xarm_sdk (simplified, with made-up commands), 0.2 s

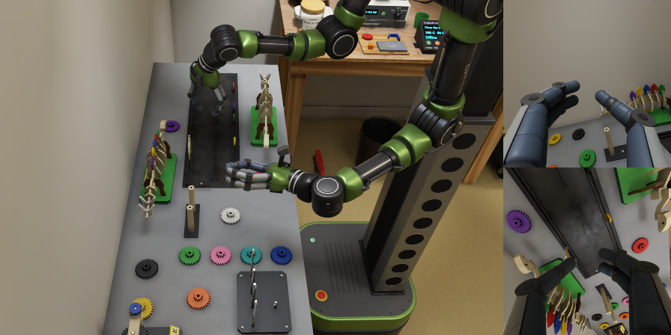R 590 -72 1030, -7 10 -99, -93 37 10, 32, tips 0 -25 146, 12 24 147, -12 24 147. L 526 280 1128, 99 -5 12, -1 -94 -34, 22, tips 0 20 145, 12 -19 147, -12 -19 147. Base. Camera 546 1059 1945, -6 -69 -72, -100 4 5
right.set_servo_cartesian([590.1, -72.3, 1030.0, 174.3, 3.8, -111.9])
right.set_gripper_position(214)
right.move_thumb(0.0, -25.0, 145.7)
right.move_index(11.5, 24.1, 146.7)
right.move_middle(-11.5, 23.7, 146.6)
left.set_servo_cartesian([525.6, 280.1, 1127.5, -70.4, -69.0, -111.3])
left.set_gripper_position(148)
left.move_thumb(0.0, 20.2, 145.2)
left.move_index(11.5, -18.6, 147.0)
left.move_middle(-11.5, -19.2, 146.6)
base.move(0.0, 0.0, 0.0)

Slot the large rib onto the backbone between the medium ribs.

right.set_servo_cartesian([644.5, -38.1, 1020.1, 175.1, 5.6, -92.9])
right.set_gripper_position(212)
right.move_thumb(0.0, -24.7, 145.6)
right.move_index(11.5, 24.2, 146.7)
right.move_middle(-11.5, 23.8, 146.5)
left.set_gripper_position(147)
left.move_thumb(0.0, 20.3, 145.2)
left.move_index(11.5, -18.5, 147.1)
left.move_middle(-11.5, -19.3, 146.5)
base.move(0.0, -0.2, 0.0)
